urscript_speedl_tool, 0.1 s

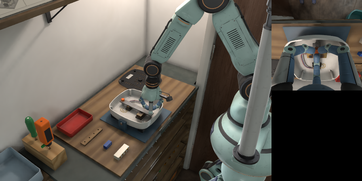R 68 799 877, -1 100 1, -91 -1 -42, 11, tips 0 -13 132, 12 5 132, -12 7 133. Base. Camera 892, 0 61 79, 100 0 0

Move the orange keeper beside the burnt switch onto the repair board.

speedl(in_tool([-0.001, -0.002, -0.068, 0.00, 0.00, 0.00]), a=5)
rq_move(255)
set_thumb([0.000, -0.032, 0.020])
set_index([0.031, 0.026, 0.040])
set_middle([-0.043, 0.027, 0.043])
set_base([0.000, 0.000, 0.00])
